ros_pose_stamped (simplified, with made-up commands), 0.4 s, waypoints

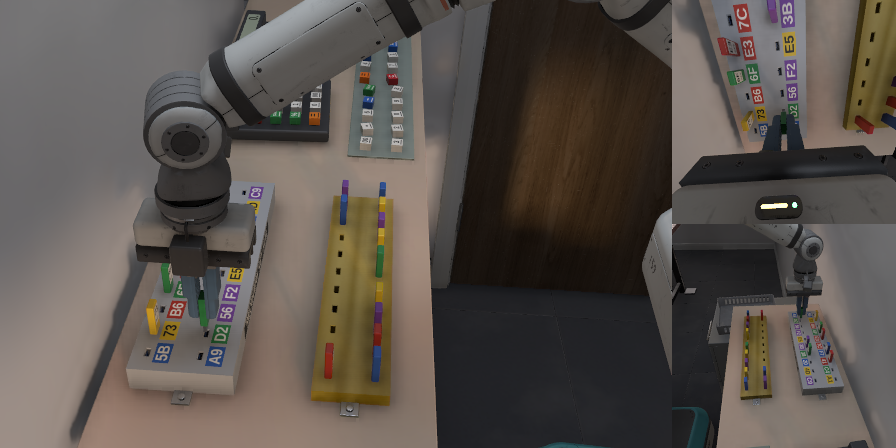R 693 175 44, 0 0 -100, -100 -5 0, 7. Camera 498 773 636, 8 -78 -62, -99 -12 3
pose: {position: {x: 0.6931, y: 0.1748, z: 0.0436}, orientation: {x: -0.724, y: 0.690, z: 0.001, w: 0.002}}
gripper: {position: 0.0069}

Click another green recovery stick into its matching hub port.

pose: {position: {x: 0.6924, y: 0.1747, z: 0.0227}, orientation: {x: -0.724, y: 0.690, z: 0.001, w: 0.001}}
gripper: {position: 0.0000}
